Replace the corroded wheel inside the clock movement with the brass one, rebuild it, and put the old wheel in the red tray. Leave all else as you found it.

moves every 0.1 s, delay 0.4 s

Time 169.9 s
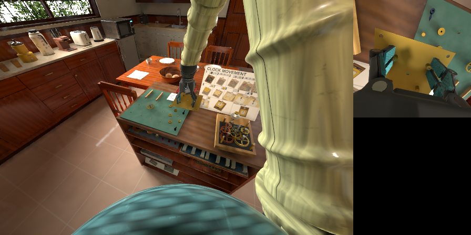C546 R506616400501600501405501532085e517472314

R459504534502501500500e495525524
R458504534e493528524
R458503534e495530525
R459503533502501501500e493532525
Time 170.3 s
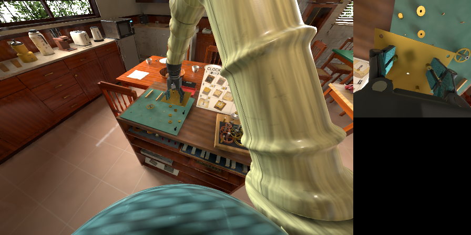C546 R488619415501600501406501533085e509483323

R461504532e495533524
R463504530e491534521
R467502528502501500500e486533516
R469501524e489532515
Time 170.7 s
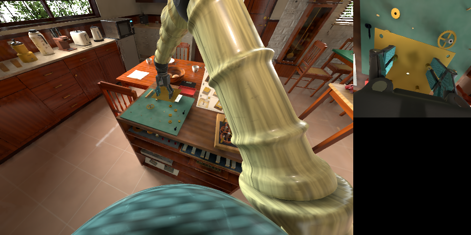C546 R469621429502600501406501534085e506496335

R473501520e495529514
R479502518e494527512
R484503515e492523508
R487507511e491521506
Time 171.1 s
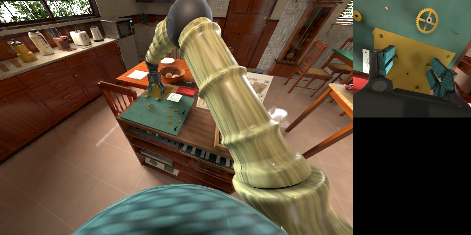C546 R453624442501600500407501536085e502512344

R491514507502501500500e493518505
R495521504
R498524501
R499521499
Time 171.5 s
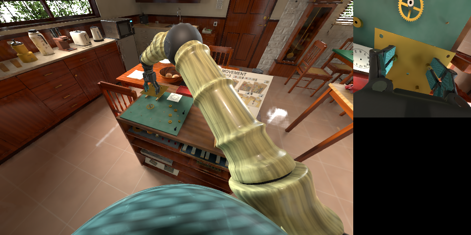C546 R444627449501600501407501536085e499526350

R500511499
hold
R500498499
hold
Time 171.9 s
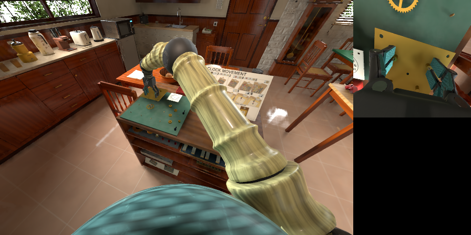C546 R442637451500600501407500536085e497534352

hold
R500498499
R500499500
R500500500
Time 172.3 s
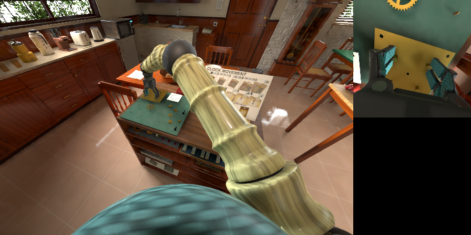C546 R442639451500600502407500537085e497536353

R500501500
R500497500
hold
hold
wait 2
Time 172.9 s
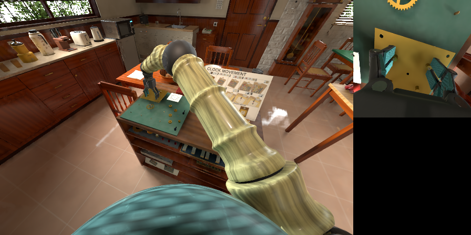C546 R442639451500600502407500536085e496536353

hold
R500500499500500499517
hold
hold
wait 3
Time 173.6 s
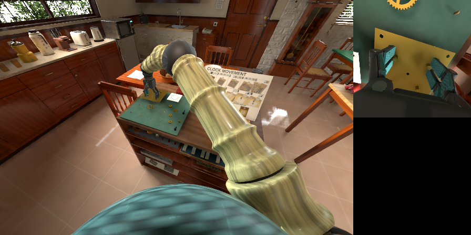C546 R442640451501600502407500537089e496536353

R500499500
R500490500
R501479499
R505471496501502500500
R511469492500505500500
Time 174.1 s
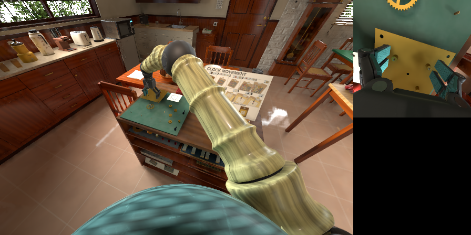C546 R442639451501600502407500537102e496536353

R523476486500507500500
R535486479500508500460
R543492474499509500460
R544493472499509500460
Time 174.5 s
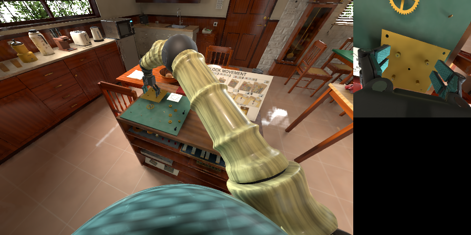C546 R443632450501600503407500538102e497530351

R544494472499509500460
R545493472499509500466
R545493471499509500500
R546493472499509500500e523470484
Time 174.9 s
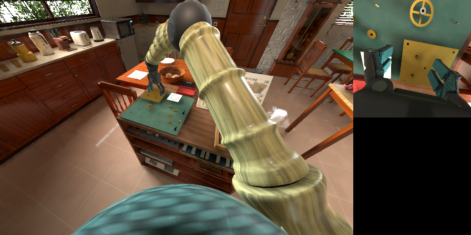C546 R457625442501600503413500549083e504512345

R545494472499509499500e523473484
R544494472499510499500
R545494472499510500500
R545493472499509500500
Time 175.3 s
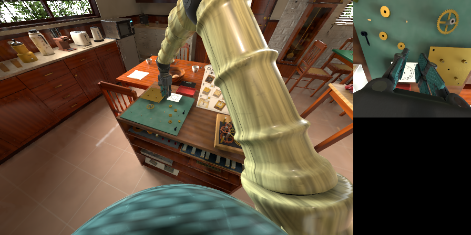C546 R476622430501600502420499560026e513496337

R545494472499509500500
R545494472499509499500
R544493472499509499500
R544493472499509500500
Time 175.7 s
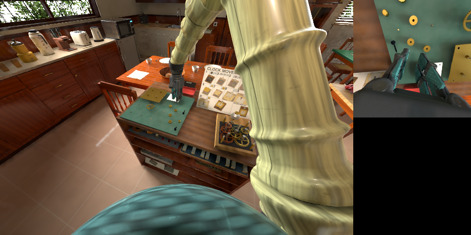C546 R496620418501600502430499571026e523484330

R545494472499509500500
R545494473499509500500
R545494473499509499500e522485482
R544494472500509499500
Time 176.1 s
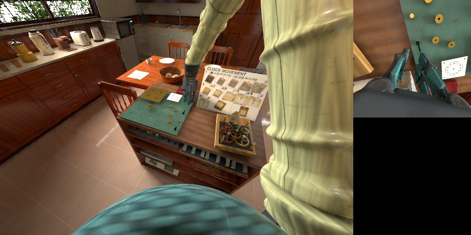C546 R516617406501600501440500580026e532475322

R544494472500509500500
R544493472499509500500
R544494473499509500500
R544494473499510499500
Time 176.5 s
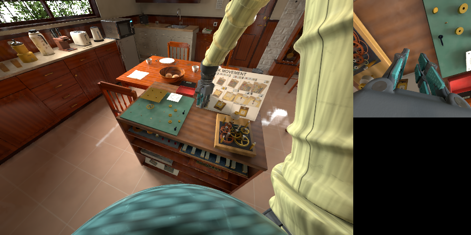C546 R536615394501600501451500587026e542467314

R544494473499510499500
R544494473499509499500
R545494472500509499500e522492480
R545494472500509500500e522492480
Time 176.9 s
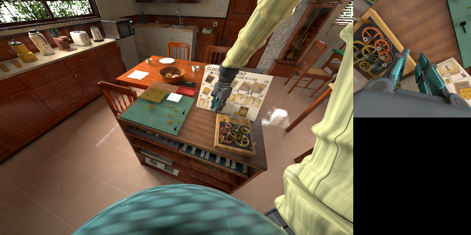C546 R556612382500600501464499593026e552462305

R543494474499508500500e518494482
R539495477499508499500e514496485
R531498481499507499500
R524502485500505499500
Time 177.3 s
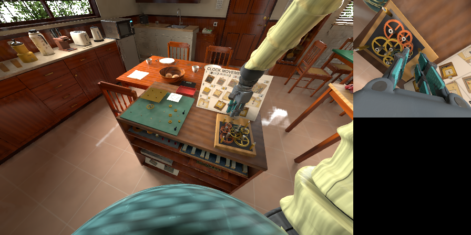C546 R575610370500600501478500598026e562458296

R517513490500505499500
R510522494499505499500
R504527498499504499500
R501525500500503500500
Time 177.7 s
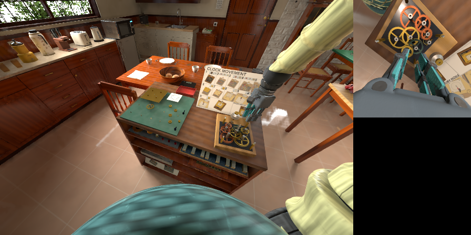C546 R592608360499600500490500599026e570456289

R500515499500502500500
hold
hold
hold
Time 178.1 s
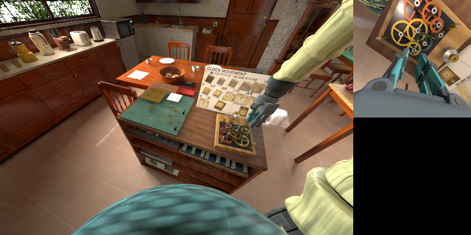C546 R597616357500600500496500600026e573459295

hold
hold
R499509500
R499517501
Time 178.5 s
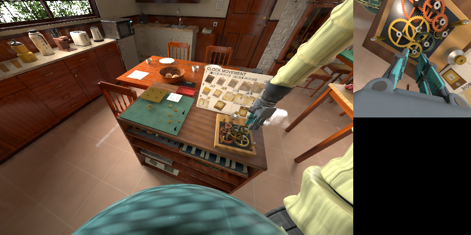C546 R597620357500600500498500600026e574461298

R500518502
R500513501
R499508499
R499506499
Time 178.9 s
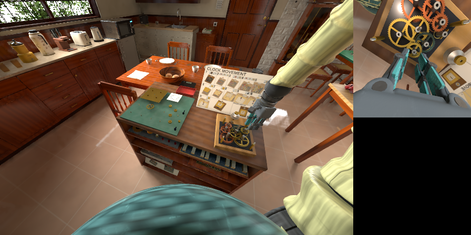C546 R597622357500600500498500600026e574461300

R499504500
hold
hold
R499499499500500500482
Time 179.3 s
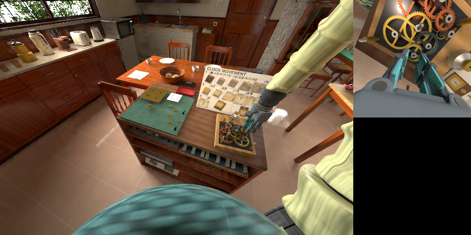C546 R597628357500600500498500600026e576465305

hold
R500500500
hold
hold
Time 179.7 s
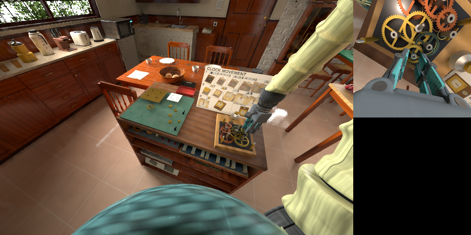C546 R597629357500600500498500600026e576465306

hold
hold
hold
R500499499
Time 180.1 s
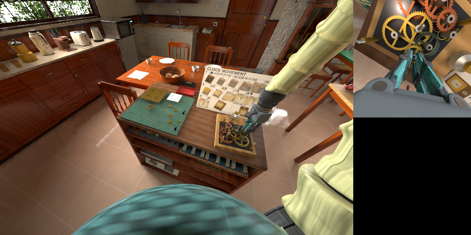C546 R597629357500600500498500600012e576465305

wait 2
R500494499
R500488499
R500482499
R500479500e495489483
R500477500e495489481
R499476500e493489481
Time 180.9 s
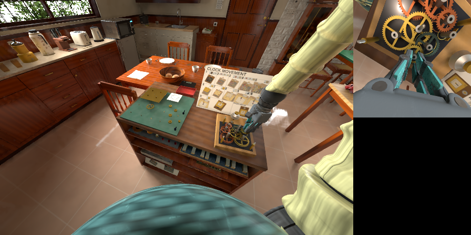C546 R597628357500600500498500600012e576465304

R499470500500496500500e493487476
R497465503500493500500e493486472
R489467510500490500500e492490479
R479475519500488500500e491494491
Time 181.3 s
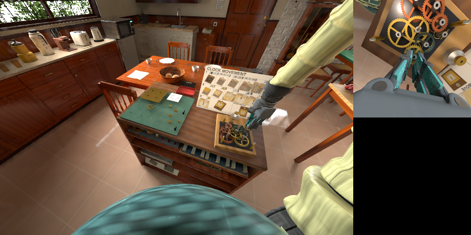C546 R597620357500600500498500600012e574461298

R469487529500486500500e491500506
R462498535500486500500e492506517
R459504538500485500500e492510523
R460506537501484501500e493511525
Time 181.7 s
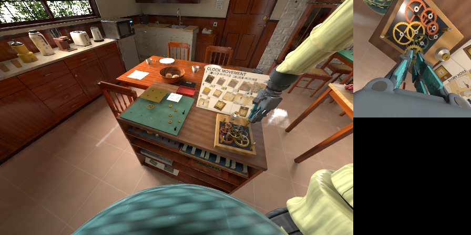C546 R595606359500600500489500599012e570455288

R460506537501484501500e493511527
R459507537501484501500e493513528
R459508537500485501500e493515528
R460508537500485501500
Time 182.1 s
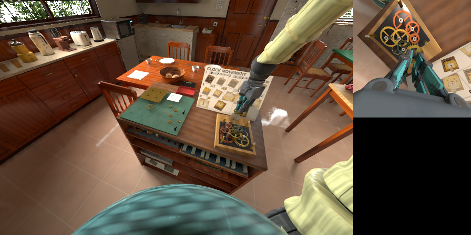C546 R580603373501600499468501595012e565457293

R461509536501484501500
R461512536501484501500
R460514537501484501500
R460516537501485501500
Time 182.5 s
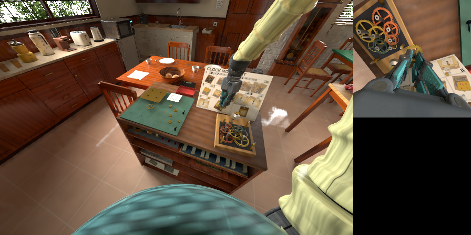C546 R562606389501600499446501584012e561463306

R461517536501485500500
R462517535501484500500
R462517535501484501500
R463516534501485501500e491528529
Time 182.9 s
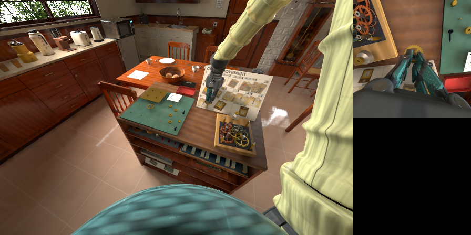C546 R545611404500600499428501569012e556471319

R467515531501487501500
R472514525501488501500
R480518518501490500500
R488522512501492500500
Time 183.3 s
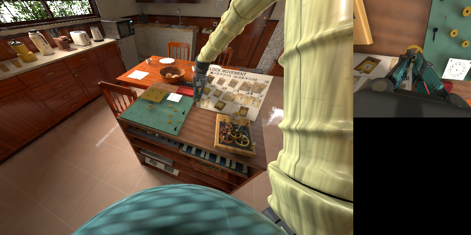C546 R527618420501600499413501550012e549482332

R494525506501494501500
R498524502500496501500
R500517500500498500500
R500508500
